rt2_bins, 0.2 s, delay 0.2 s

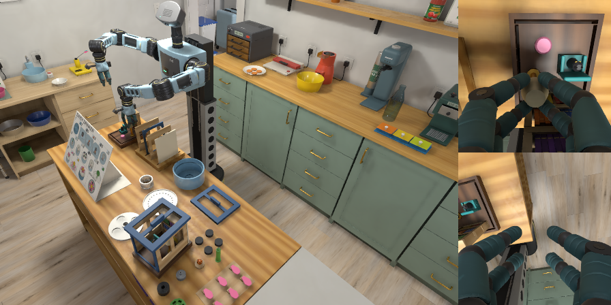R 414 -279 283, 0 -1 -100, -17 -99 1, 27, tips 19 -22 131, 19 22 131, -19 21 131, -19 -21 131. L 431 -11 114, 7 -2 -100, 4 -100 2, 8, tips 20 11 133, 19 -13 132, -19 -10 131, -19 13 132. Base. Camera 1015 1425 1100, -55 -55 -63, -73 69 4

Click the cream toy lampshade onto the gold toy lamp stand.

0 128 128 128 128 128 128 192 128 128 128 128 128 128 128 128 128 128 128 128 128 128 128 128 128 128 255 126 127 126 128 129 127 128 128 128 128 125 127 128 128 128
